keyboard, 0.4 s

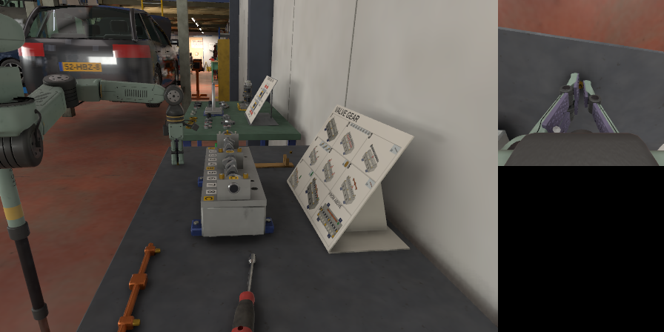R -268 397 1207, 0 100 1, -22 -1 98, 6. Base. Camera 418, 1 33 94, 100 -2 0

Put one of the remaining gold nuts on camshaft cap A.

> d7 r60 s6 q5 x6
